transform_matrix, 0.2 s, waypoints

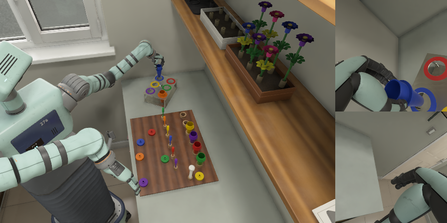R 481 38 363, 0 0 -100, 100 0 0, 81, tips 13 -10 103, 18 89 104, 3 90 105. L 56 834 177, 0 0 -100, -22 -98 0, 31, tips 12 -17 104, 17 -60 105, 3 -61 105. Base. Camera 782 -175 1096, -37 57 -74, 83 55 1
right matrix: 0.001 1.000 0.000 0.481 1.000 -0.001 0.000 0.038 0.000 0.000 -1.000 0.363; gripper: 0.081; thumb: 0.013 -0.010 0.103; index: 0.018 0.089 0.104; middle: 0.003 0.090 0.105
left matrix: 0.975 -0.221 -0.002 0.056 -0.221 -0.975 -0.002 0.834 -0.001 0.003 -1.000 0.177; gripper: 0.031; thumb: 0.012 -0.017 0.104; index: 0.017 -0.060 0.105; middle: 0.003 -0.061 0.105
base: 0.000 0.000 0.000

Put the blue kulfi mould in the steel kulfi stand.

right matrix: 0.001 1.000 -0.001 0.481 1.000 -0.001 -0.001 0.038 -0.001 -0.001 -1.000 0.363
left matrix: 0.975 -0.221 -0.008 0.057 -0.221 -0.975 0.004 0.834 -0.008 -0.002 -1.000 0.165; gripper: 0.016; thumb: 0.014 -0.027 0.102; index: 0.017 -0.053 0.103; middle: 0.003 -0.057 0.104
